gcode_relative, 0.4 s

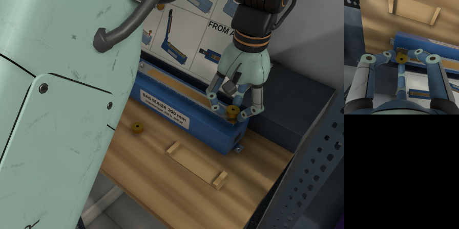R 518 -152 103, -1 0 -100, 65 76 0, 32, tips 0 -24 147, 21 12 147, -20 12 147. Base. Camera 48 -141 517, 70 17 -70, 28 -96 4

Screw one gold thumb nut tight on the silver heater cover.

G91 G1 X0.0 Y0.0 Z0.0 A0.1 B-0.2 C38.4 S25.9
M100 (thumb) 0.0 4.9 0.0
M100 (index) -5.1 -3.1 0.0
M100 (middle) 5.0 -3.1 -0.1
